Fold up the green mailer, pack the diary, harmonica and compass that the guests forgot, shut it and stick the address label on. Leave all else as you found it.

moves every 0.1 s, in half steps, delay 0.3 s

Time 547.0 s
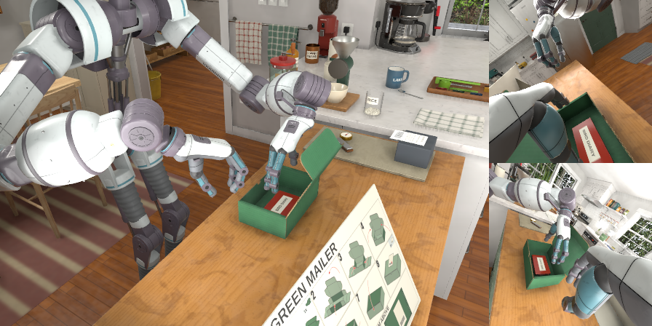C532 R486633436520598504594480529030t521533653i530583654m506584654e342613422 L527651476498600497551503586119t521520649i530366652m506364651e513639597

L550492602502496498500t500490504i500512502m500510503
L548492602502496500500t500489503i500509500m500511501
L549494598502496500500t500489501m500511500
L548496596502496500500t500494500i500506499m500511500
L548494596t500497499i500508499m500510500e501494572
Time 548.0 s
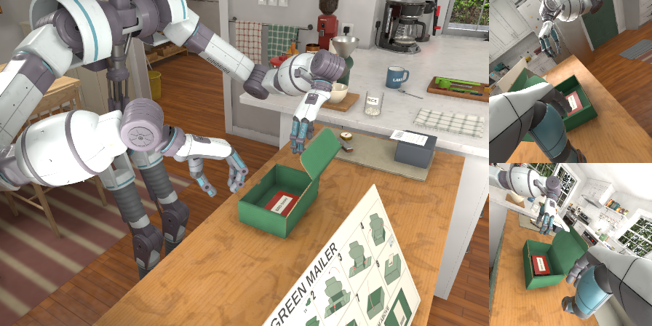C532 R486632436520598504594480529030t521533653i530583654m506584654e342612422 L549648520500600499546501589089t522501653i530393655m506390654e516638630

L567494569502530500500t500489500i500505500m500506500
L567494559502536500500t500489500i500504500m500505500
L566494555502538500500t500495500i500501500m499500500e539442500
L564496554502538500500t500495500i500507499m500503500e545424509
L564494554500538500500t500501500i500501500m500501500e543418507
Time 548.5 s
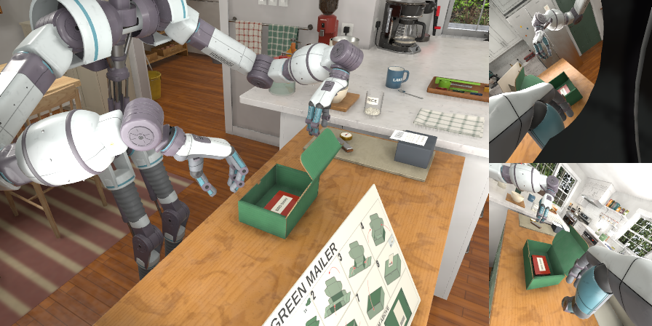C532 R486633436520598504594480529030t521533653i530583654m506584654e342612422 L566646543499600499562501579058t522484653i530407655m506405654e519631642

L564494554500538500500t500497500m500502500e539418500
L564500554500538500500t500497500i500499500e537422491
L561510551502536500500t501486498i500508498m500504499e531428486
L552534544502530500500t500499500i500499500m500501500e526440485
L542558535502524498500t500499500i500499500e516464481
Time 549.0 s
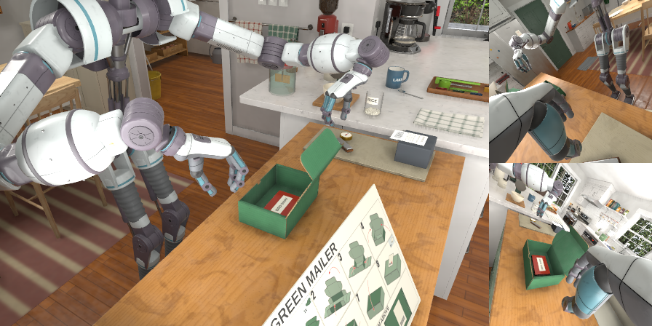C532 R486632436520598504594480529030t521533653i530583654m506584654e342612422 L583645558498600499586502551050t522479653i530409655m506408654e530611643

L524564521500514498500t499504501i500495501e506494483
L509552506
L500530500
hold
hold
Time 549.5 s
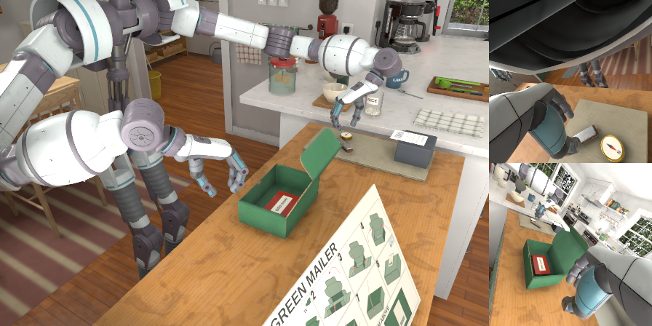C532 R486633436520598504594480529030t521533653i530583654m506584654e342613422 L594657567498600499595503531045t522475653i530410654m506409654e536600638

hold
L502532492500498500500
L505560485500496500500
L504568489
L503556495
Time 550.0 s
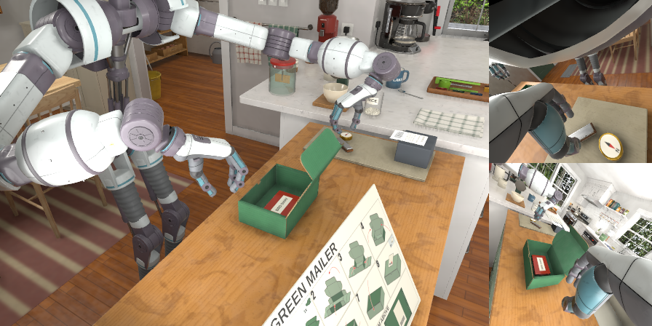C532 R486633436520598504594480529030t521533653i530583654m506584654e342612422 L594660567498600499595502532046t521475653i530409654m506409654e535601638

L500542500
L498530502
L500514500
hold
L500510500
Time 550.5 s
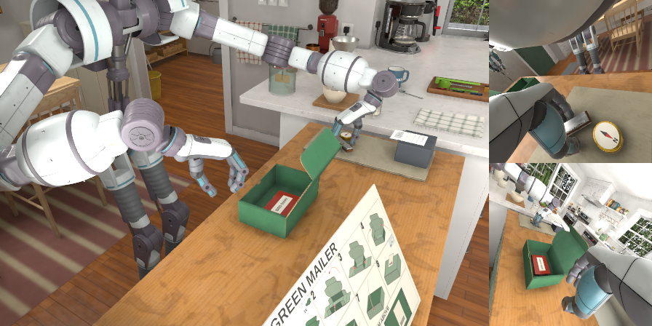C532 R486633436520598504594480529030t521533653i530583654m506584654e342612422 L595675565498600499594502533046t521475653i530409654m506409654e534607632

hold
Lt500498500i500501500m500501500
L500504502t500495500i500505500m500505500
L500502500
L500500500i500505500m500505500
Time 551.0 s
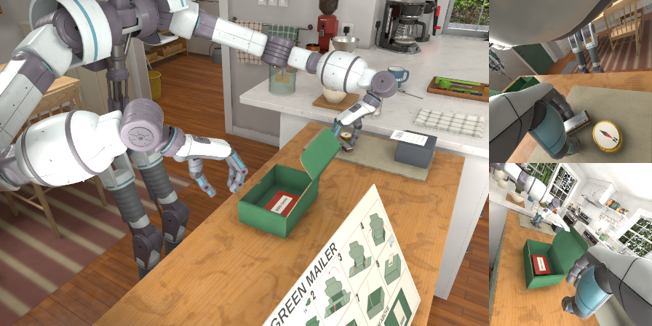C532 R486633436520598504594480529030t521533653i530583654m506584654e342613422 L595675565499600500594501533045t521475653i530409654m506409654e534607632

Lt501495500i500505500m500505500
Li500505500m500505500
Lt500495500i500505500m500505500
Lt500495500i500505500m500505500
Lt500495500i500505500m500505500
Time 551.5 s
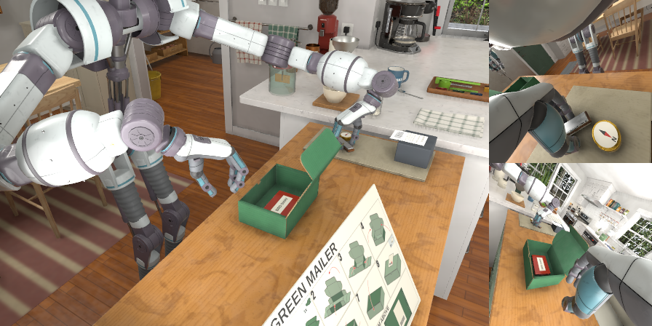C532 R486633436520598504594480529030t521533653i530583654m506584654e342613422 L595675565499600499594501533035t521472653i530416655m506416654e534607632

Lt500494500i500505500m500505500
Lt500494500i500505500m500505500
Lt500497500i500501500m500501500
Lt501488497i500506498m500502499
Lt502480494i500511496m501505497
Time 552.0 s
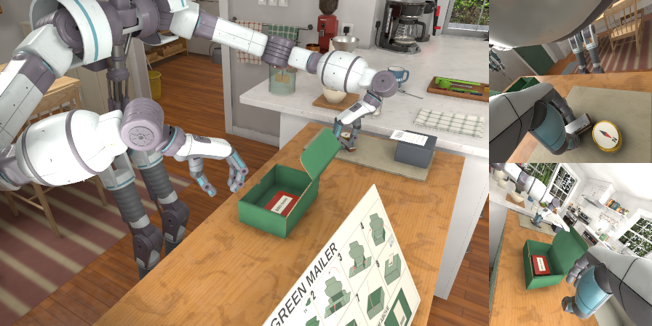C532 R486632436520598504594480529030t521533653i530583654m506584654e342612422 L595675565499600499594502533025t521468654i530423655m506423655e534607632

Lt502474492i500515494m501507496
Lt502476493
Lt502475493i499516495m500509497
L498494500i499515495
L498460498e506480511
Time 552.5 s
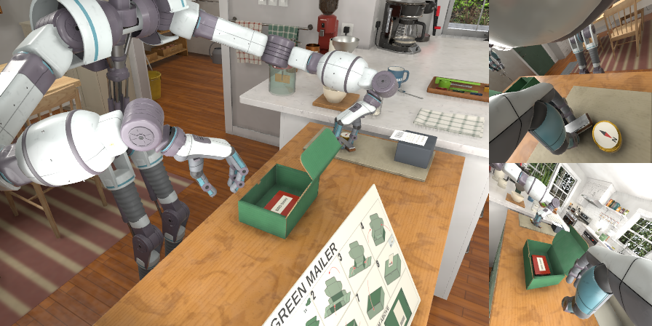C532 R486633436520598504594480529030t521533653i530583654m506584654e342613422 L595675565498600499594502533021t521466653i530425654m506424654e534607632

L500420498
L502396500
L496402501500498500500
L484412489502490500500
L470426475502482502500e502482531
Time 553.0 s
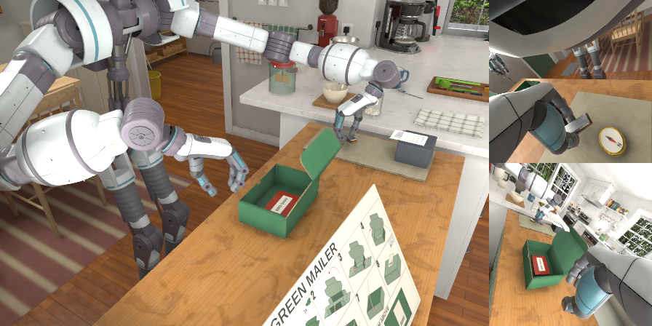C532 R486632436520598504594480529030t521533653i530583654m506584654e342612422 L595666565499600499594502533021t521466653i529424655m506424654e535603634

L451460459500472502500
L439490451500466500500
L431504447500462500500
L431504447498460500500
L429506447498462502500
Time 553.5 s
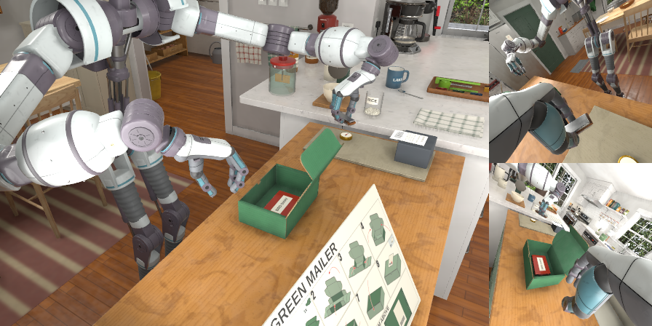C532 R486633436520598504594480529030t521533653i530583654m506584654e342613422 L587645558499600500588501548021t521466653i529424655m506424654e535598642

L430508445498462502500e482518535
L430508443498460500500e483514531
L429506438498462500500e485516521
L429508430498468502500e491520502
L431512418498476502500e498522479
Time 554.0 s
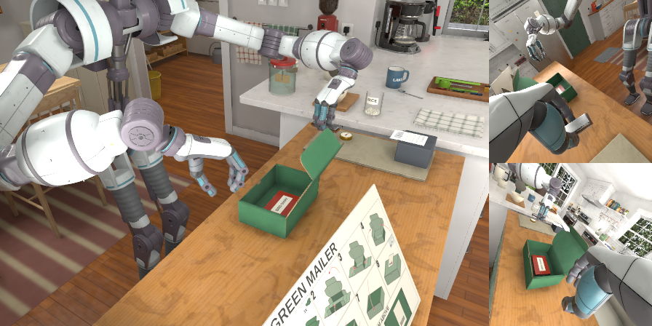C532 R486632436520598504594480529030t521533653i530583654m506584654e342613422 L568646544500600501565499576021t521466653i529424655m506424654e531605653

L439512408498486500500e503522454
L447512401496496499500e508522434
L450512398498504502500e508520422
L452514398498506502500e507520416
L454508398e506516413
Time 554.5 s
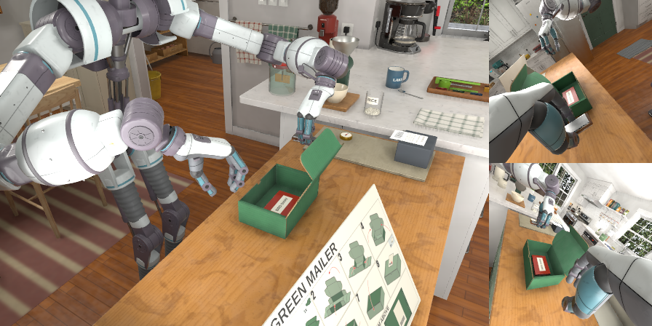C532 R486632436520598504594480529030t521533653i530583654m506584654e342612422 L552648525500600501546500589021t521466653i529424655m506424654e529609649

L453512402498504500500e502516413
L453510402498506500500e498512412
L456508407498506500500e495508415
L471506441
hold
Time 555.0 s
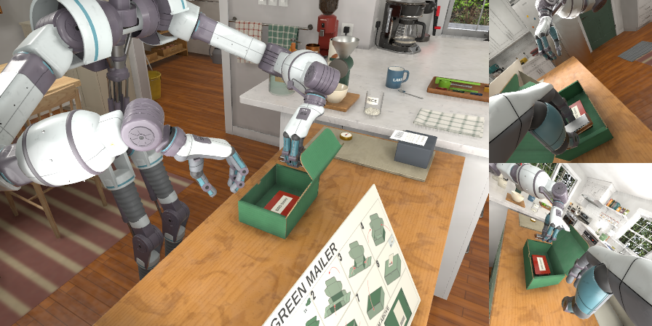C532 R486633436519598504594480529030t521533653i530583654m506584654e342613422 L537651495499600499550501587021t521466653i529424655m506424654e531614626

hold
hold
L500500502498500500500
hold
L500518498
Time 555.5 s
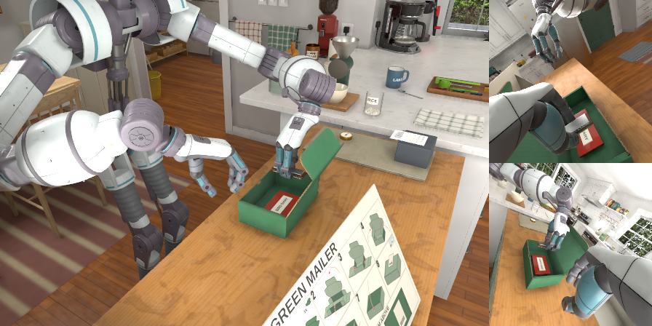C532 R486633436520598504594480529030t521533653i530583654m506584654e342612422 L532652484499600499552501586021t521466653i529424655m506424654e531615614

L500550500
L500574502
L500576502
L500562500
L500548500
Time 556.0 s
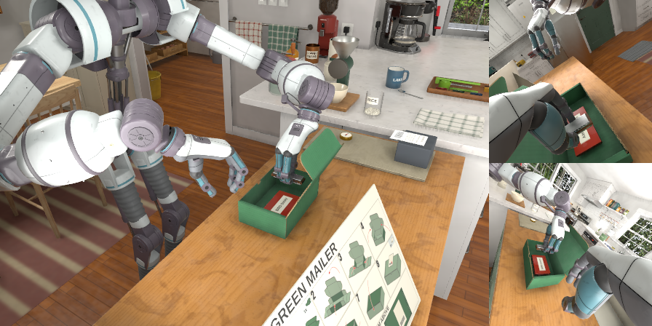C532 R486633436520598504594480529030t521533653i530583654m506584654e342612422 L532657484499600498552502586021t521466653i529424655m506424654e529617614

L500530500
hold
L500502500
hold
hold
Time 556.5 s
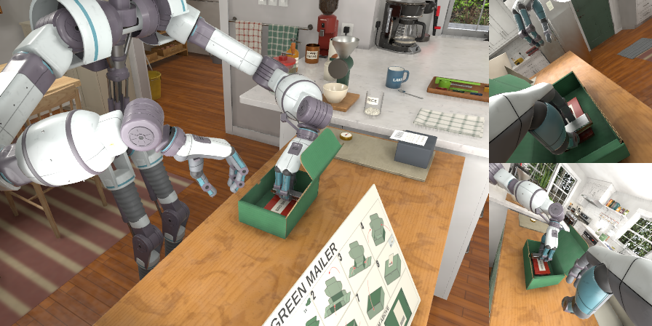C532 R486633436520598504594480529030t521533653i530583654m506584654e342612422 L532673484499600498552502586021t521466653i529424655m506424654e526624615

Lt501487497i500508498m500504498
L500500500t499500500i500501500m500501500
Lt500501500i500499500m500499500
hold
Lt500500499i500499500m500499500
Li500499500m500499500
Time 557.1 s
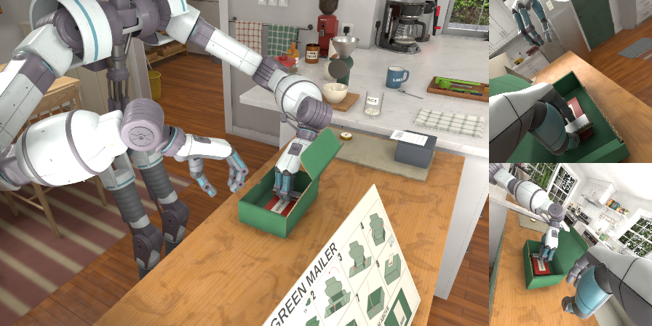C532 R486633436520598504594480529030t521533653i530583654m506584654e342612422 L532673484499600498552502586024t521468654i529424655m506424655e525624615

Lt500504500i500495500m500494500
Lt500507500i500490500m500490500
Lt500505500
Lt500501500
Lt500498500
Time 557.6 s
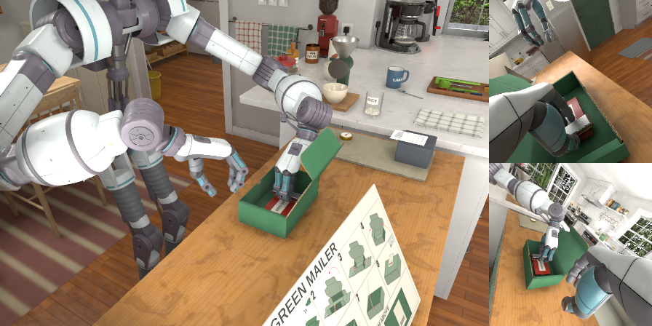C532 R486633436520598504594480529030t521533653i530583654m506584654e342612422 L532673484499600498552502586031t521470653i529419655m505419655e525624615

hold
L500484500
L500458500e514478501
L500438500
L500432500
L500434500
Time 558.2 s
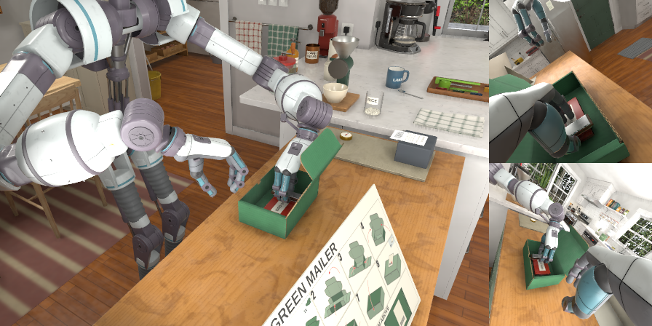C532 R486633436520598504594480529030t521533653i530583654m506584654e342613422 L532672484499600498552502586039t521472653i529412655m505413655e526624615

L500432500
L500450500
L500476500
hold
hold
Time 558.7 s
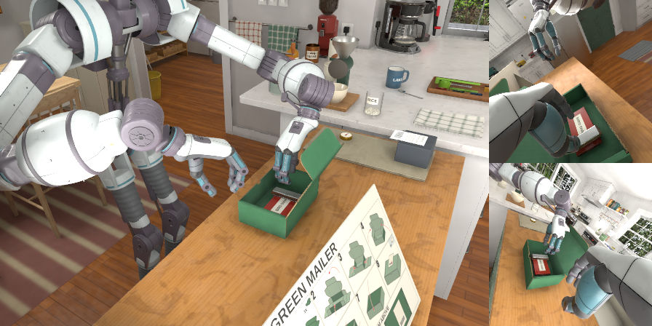C532 R486633436520598504594480529030t521533653i530583654m506584654e342613422 L532654484499600498552502586039t521472653i529412655m505413655e530616615

hold
L520496541500498500500t500502500i501497500m500497500
L538494581502496500500t500506500i501494500m500493500e507488577
L549492600502494500500t500509500i500491500m500491500
L547494600500496500500t500511500i500490500m500490500
